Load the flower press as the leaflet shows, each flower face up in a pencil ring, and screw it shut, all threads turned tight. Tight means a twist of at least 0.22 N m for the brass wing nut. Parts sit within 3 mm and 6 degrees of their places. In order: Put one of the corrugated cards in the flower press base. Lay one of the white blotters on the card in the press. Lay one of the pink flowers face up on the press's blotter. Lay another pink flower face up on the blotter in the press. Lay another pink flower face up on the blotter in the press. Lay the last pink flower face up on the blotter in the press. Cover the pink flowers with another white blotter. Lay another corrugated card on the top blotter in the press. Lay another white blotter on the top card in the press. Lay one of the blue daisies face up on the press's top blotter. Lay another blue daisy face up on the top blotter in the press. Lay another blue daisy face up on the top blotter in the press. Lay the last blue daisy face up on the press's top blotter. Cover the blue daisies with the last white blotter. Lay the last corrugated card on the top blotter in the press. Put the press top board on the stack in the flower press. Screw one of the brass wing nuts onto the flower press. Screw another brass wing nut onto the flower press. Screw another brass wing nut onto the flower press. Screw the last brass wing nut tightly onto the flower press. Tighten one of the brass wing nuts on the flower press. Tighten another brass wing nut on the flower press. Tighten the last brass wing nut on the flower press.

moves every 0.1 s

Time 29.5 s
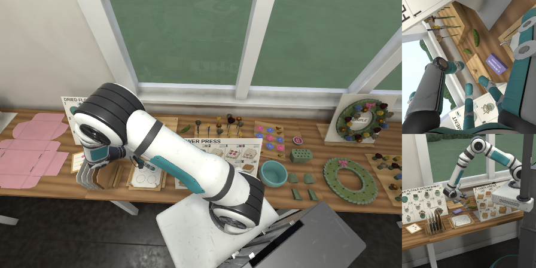C555 R435690365554560559416538538042t500471647i613464629m517523647r483523646l387464629e457568309

R522488540506523517500
R526487539507524516500
R529487538507525516500
R533487536507525515500
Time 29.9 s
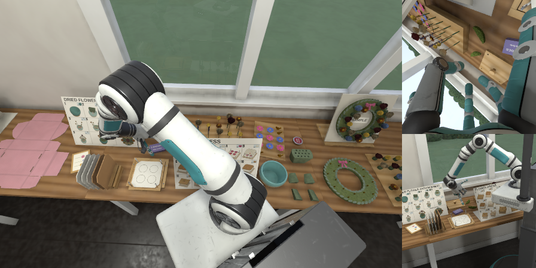C555 R446685384556570543432510573042t500471647i613464629m517523647r483523646l387464629e467563319

R536487534507525514500
R539486532507525513500
R542487531507526513500
R545487528508527512500
